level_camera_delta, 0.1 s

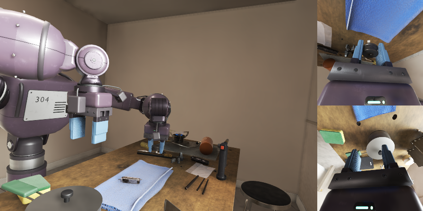R -162 110 433, 0 100 0, 92 0 -40, 56. L 6 221 730, 2 98 17, -98 -1 20, 34. Camera 1210, 0 6 100, 100 -7 0

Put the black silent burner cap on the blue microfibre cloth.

R500500500 L475513456500500500491
